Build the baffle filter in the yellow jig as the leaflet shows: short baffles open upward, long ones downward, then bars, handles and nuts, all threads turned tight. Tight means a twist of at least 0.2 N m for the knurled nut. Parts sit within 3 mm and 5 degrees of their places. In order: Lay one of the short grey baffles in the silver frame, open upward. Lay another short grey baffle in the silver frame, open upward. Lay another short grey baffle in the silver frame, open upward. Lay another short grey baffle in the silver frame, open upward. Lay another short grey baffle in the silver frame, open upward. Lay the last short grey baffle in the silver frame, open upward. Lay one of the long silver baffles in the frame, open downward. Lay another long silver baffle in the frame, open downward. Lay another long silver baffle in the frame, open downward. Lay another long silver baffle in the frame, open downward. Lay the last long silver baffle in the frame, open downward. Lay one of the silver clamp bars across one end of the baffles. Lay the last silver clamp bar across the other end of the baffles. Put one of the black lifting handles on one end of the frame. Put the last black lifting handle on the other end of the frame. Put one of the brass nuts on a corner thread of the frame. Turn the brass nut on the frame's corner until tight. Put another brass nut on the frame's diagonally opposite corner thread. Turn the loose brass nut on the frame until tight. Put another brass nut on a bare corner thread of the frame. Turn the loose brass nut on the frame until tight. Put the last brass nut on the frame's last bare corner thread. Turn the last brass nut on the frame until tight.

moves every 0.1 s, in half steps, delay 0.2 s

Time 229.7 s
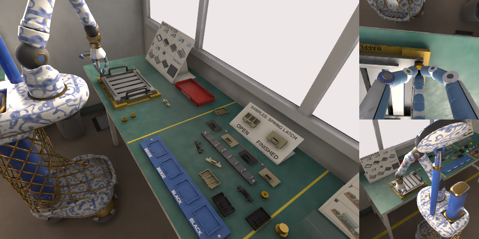C541 R383654529500600500465500594007t500489647i510506646m490506647e375524485

R500500500500380500500
R500500500500378498500
R500504498500398498500
R500510500500444500500
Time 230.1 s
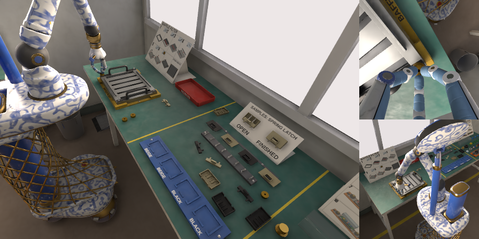C541 R383654530500600500410500543007t500489647i510506646m490506647e381525483

R500514500500500500500
R500514500500562502500
R500514500500604502500
R500512500500622502500t500499501
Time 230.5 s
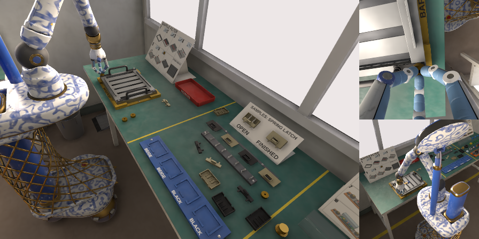C541 R383655529500600500403500526007t500489646i510506646m490506646e384526482

R500512500500624502500i499500501
R500512500500626502500t500498501
R500512500500626502500m499499501
R500514500500624502500
